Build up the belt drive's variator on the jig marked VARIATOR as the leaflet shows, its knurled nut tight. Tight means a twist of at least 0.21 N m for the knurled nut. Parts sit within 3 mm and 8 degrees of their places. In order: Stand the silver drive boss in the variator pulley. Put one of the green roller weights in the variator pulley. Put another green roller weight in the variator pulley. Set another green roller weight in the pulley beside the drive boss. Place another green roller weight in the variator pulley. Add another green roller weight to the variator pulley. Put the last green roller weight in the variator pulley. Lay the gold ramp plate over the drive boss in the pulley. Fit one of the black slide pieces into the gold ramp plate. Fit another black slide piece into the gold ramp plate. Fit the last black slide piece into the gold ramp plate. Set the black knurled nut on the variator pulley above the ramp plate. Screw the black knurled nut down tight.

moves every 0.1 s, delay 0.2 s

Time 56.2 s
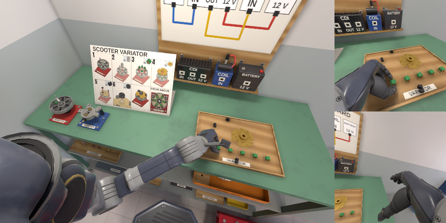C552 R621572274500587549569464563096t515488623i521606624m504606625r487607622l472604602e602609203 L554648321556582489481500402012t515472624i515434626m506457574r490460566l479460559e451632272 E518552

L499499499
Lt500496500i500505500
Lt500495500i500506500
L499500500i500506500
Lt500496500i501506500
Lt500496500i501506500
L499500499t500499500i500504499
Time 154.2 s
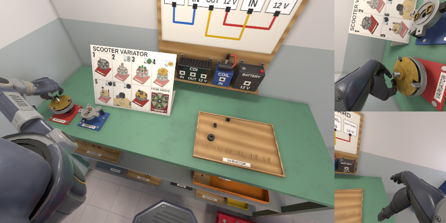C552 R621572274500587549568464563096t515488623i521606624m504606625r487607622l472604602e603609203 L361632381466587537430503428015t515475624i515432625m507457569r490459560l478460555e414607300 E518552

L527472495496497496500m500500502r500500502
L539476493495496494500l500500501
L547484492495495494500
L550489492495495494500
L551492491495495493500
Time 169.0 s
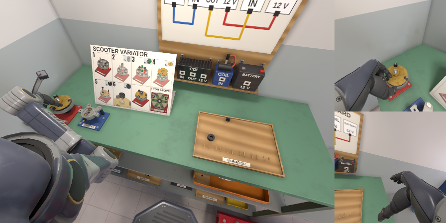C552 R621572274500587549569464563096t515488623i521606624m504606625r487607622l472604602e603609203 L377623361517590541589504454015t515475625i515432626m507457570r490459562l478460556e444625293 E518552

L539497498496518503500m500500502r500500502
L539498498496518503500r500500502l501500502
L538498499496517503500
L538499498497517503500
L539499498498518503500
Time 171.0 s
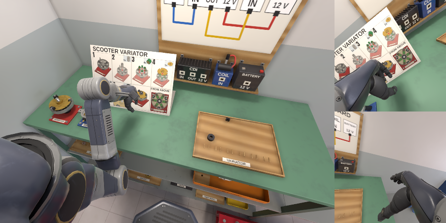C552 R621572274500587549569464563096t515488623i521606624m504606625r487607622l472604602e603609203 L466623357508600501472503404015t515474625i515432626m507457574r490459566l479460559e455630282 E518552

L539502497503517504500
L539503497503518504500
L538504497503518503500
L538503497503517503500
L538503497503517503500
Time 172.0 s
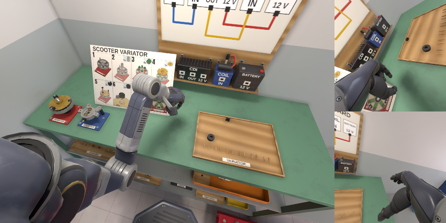C552 R621572274500587549569464563096t515488623i521606624m504606625r487607622l472604602e603609203 L510627355496599510418503443015t515474625i515432626m507457574r490459566l479460559e461627288 E518552

L538504497504517501500
L538505497505517501500
L537505497505517500500
L537504497505517500500
L537505498505518500500
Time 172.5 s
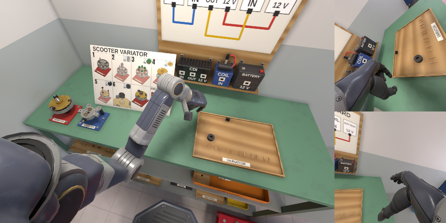C552 R621572274500587549569464563096t515488623i521606624m504606625r487607622l472604602e602609203 L532630354498598520403503474015t515474625i515432626m507457574r490459566l479460559e466624294 E518552

L536506498505518499500
L536506497505517499500
L536506498505517499500
L536507498505517498500
L535508499504517498500
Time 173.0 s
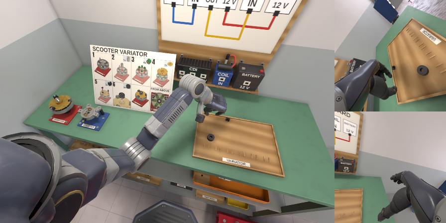C552 R621572274500587549569464563096t515488623i521606624m504606625r487607622l472604602e602609203 L553633353505596528400503508015t515474625i515432626m507457574r490459566l479460559e473619300 E518552

L531509500504516498500
L521508501504511498500
L512507501502507498500
hold
hold
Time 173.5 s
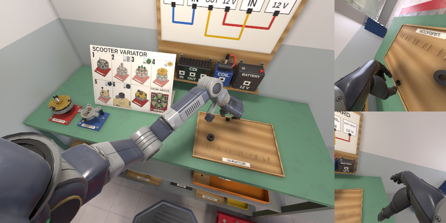C552 R621572274500587549569464563096t515488623i521606624m504606625r487607622l472604602e602609202 L571638353516593533407503537015t515474625i515432626m507457574r490459566l479460559e481611305 E518552

L499499499
hold
L499501500
L500506502
L502512505501501500500
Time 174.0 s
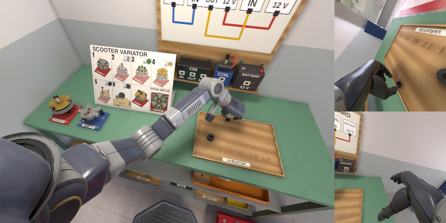C552 R621572274500587549569464563096t515488623i521606624m504606625r487607622l472604602e602609203 L573639354518593533408504539015t515474625i515432626m507457574r490459566l479460559e482610306 E518552

L503516506
L503517506
L501513504
L500508502
hold
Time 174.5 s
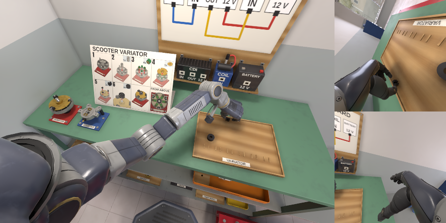C552 R621572274500587549569464563096t515488623i521606624m504606625r487607622l472604602e602609203 L575646356518593533409503540015t515474625i515432626m507457574r490459566l479460559e484609306 E518552

L499500500
hold
hold
L499499499
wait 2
L498499499
hold
L498499499
hold
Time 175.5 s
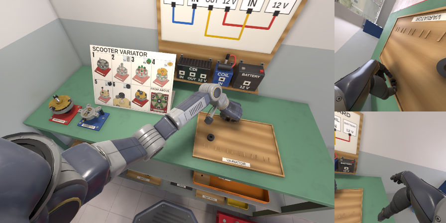C552 R621572274500587549569464563096t515488623i521606624m504606625r487607622l472604602e602609203 L575648357518593533409503540015t515474625i515432626m507457574r490459566l479460559e484609306 E518552

hold
Lt500494500i500506500
L499500499
Lt500494500i500507500
Lt500495500i501507500
Lt499498499i500503499
Lt500493497i501507497m500500499r500500499l500500499
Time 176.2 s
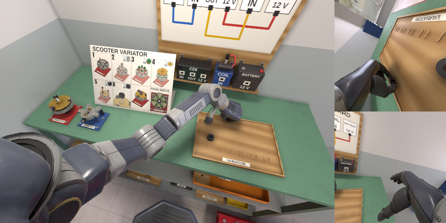C552 R621572274500587549569464563096t515488623i521606624m504606625r487607622l472604602e602609203 L575648357518593533409503540007t515469625i515437626m507457574r490459566l479460559e484609306 E518552

L499499500t501487496i502512496m500500497r500500497l500500497
L499495500t502484495i502514495
L496489500500499500500t502485496m500500497r500500497
L481482501500494500500i502514495m500500497r500500497l501499498
L465478502500488500500m500500497l501499498
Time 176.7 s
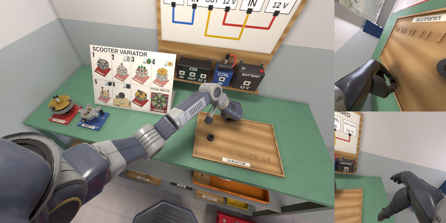C552 R621572274500587549569464563096t515488623i521606624m504606625r487607622l472604602e602609202 L575647357518593533408503540005t515468624i515439625m507457572r490459563l479460557e484609306 E518552

L454480503500484500500m500500497r500500497l500499498
L450485504500483500500
L449488504500483500500m500500497r500499497l500500498
L448488505500483500500
L448489505499483501500m500500497r499499498l500499498
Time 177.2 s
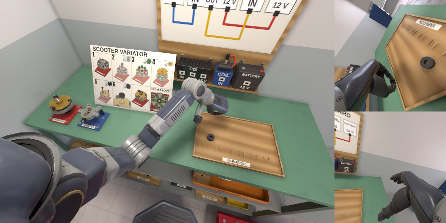C552 R621572274500587549569464563096t515488623i521606624m504606625r487607622l472604602e603609203 L553637359510592537401504516005t515468624i515439625m507456568r490459559l479459554e472618301 E518552

L448490505499483501500
L447490505500483501500m500499498r499499499l500499498
L447490505500483501500
L448491505500483500500
L447492505500482500500
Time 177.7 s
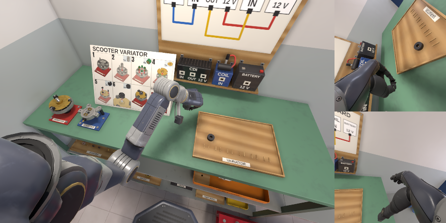C552 R621572274500587549569464563096t515488623i521606624m504606625r487607622l472604602e603609203 L524631362497593538401504483005t515468624i515439625m507456564r490458557l478458551e462626291 E518552

L447492505500483501500
L447492505500483501500
L448492505500483501500
L448492505499483500500
L447493505499483500500
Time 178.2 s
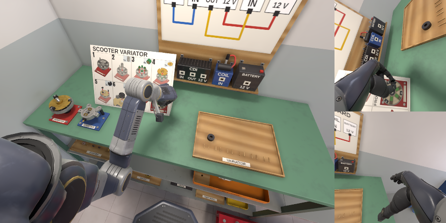C552 R621572274500587549569464563096t515488623i521606624m504606625r487607622l472604602e603609203 L495627365485593535412504452006t515468624i515439625m507455564r489458556l478458551e456629284 E518552

L448493505500483501500
L448494505500483501500
L448494506500483500500
L447494506500483500500
L447494505500483501500
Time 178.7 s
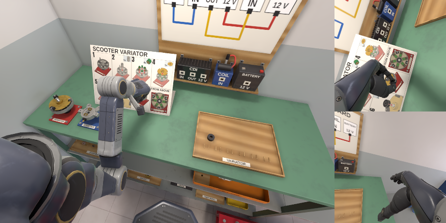C552 R621572274500587549569464563096t515488623i521606624m504606625r487607622l472604602e603609203 L466623367475593528433504426006t515468624i515439625m507455564r489458556l478458551e453630283 E518552

L447495505500483501500
L448495505500483500500
L448495505500483500500
L448496506500484501500
L447497506500484501500
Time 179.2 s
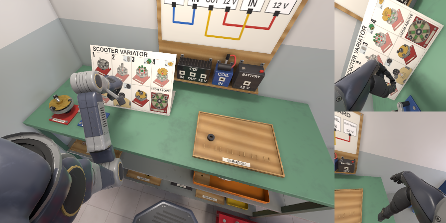C552 R621572274500587549569464563096t515488623i521606624m504606625r487607622l472604602e603609203 L437621370467593518460504408006t515468624i515439625m507455564r489458556l478458551e450628287 E518552

L447497505501483500500
L447498505501483500500
L447499505500483501500
L448501505500483501500
L448503505500483500500
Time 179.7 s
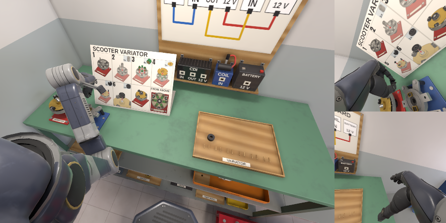C552 R621572274500587549569464563096t515488623i521606624m504606625r487607622l472604602e603609203 L407620373463593506491503400006t515468624i515439625m507455564r489458556l478458551e445625294 E518552

L450507505501484500500
L455511505501485501500
L470513503500489501500
L485512501500493501500
L495507500
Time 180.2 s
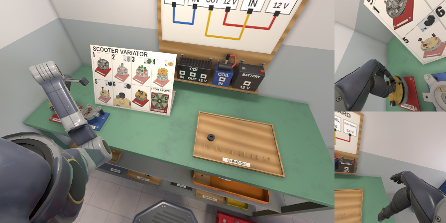C552 R621572274500587549568464563096t515488623i521606624m504606625r487607622l472604602e603609203 L380624376463593495522503402006t515468624i515439625m507455564r489458556l478458551e438619300 E518552

hold
hold
hold
hold
hold
hold
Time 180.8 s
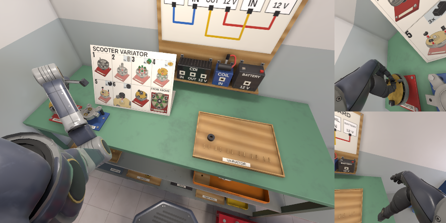C552 R621572274500587549569464563096t515488623i521606624m504606625r487607622l472604602e603609203 L378626376463593493526503403006t515468624i515439625m507455564r489458556l478458551e438619300 E518552

L501500499
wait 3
L499501500501499500500
L499502500
L500504500
L500506499
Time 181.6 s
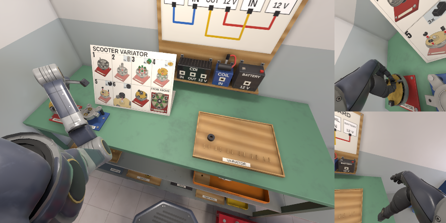C552 R621572274500587549569464563096t515488623i521606624m504606625r487607622l472604602e603609203 L378627376463593493526504404006t515468624i515439625m507455564r489458556l478458551e438620300 E518552

L500507499
L500507499
L501506500
L501504500
L501503498
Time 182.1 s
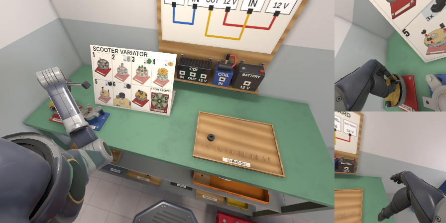C552 R621572274500587549569464563096t515488623i521606624m504606625r487607622l472604602e603609203 L378630376463593494526504404006t515468624i515439625m507455564r489458556l478458551e439621299 E518552

L500502498
L500501500
L499501501
L499500500
L500500498
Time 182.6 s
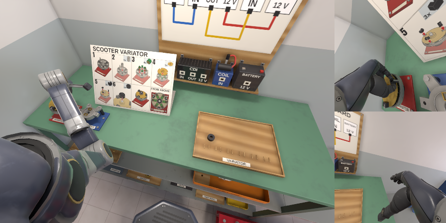C552 R621572274500587549569464563096t515488623i521606624m504606625r487607622l472604602e603609203 L379632376463593494527504404005t515468624i515439625m507455564r489458556l478458551e439621298 E518552

hold
hold
Lt502489497i502511497m500500499
L499501499t500496499i500504499
Lt500501500i500499500m500500501
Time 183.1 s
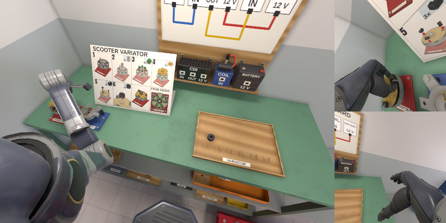C552 R621572274500587549569464563096t515488623i521606624m504606625r487607622l472604602e603609203 L379632376463593494526504404006t515468624i515439625m507455564r489458556l478458551e440621298 E518552

Lt500502500i500498500m500500501
Lt500504500i500497500
Lt500505500i500497500
Lt500505500i500497500m500500503r500500502l500502504
Lt500505500m499500504r500502506l500501503
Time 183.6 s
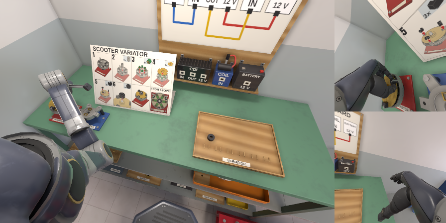C552 R621572274500587549569464563096t515488623i521606624m504606625r487607622l472604602e603609203 L378632376463593494526504404009t515470624i515436626m507455564r489458556l478458551e439621298 E518552

L500498499t500505500i500497500m499500505l501502506
L500493499t500507500i500496500m499499504r500500502l501500503
L502486499500500498500t500505500m500500502r500500502l500500503
L512474496501500492500t500501500m500500502r500500502l500500502
L522467492503501486500m500500502
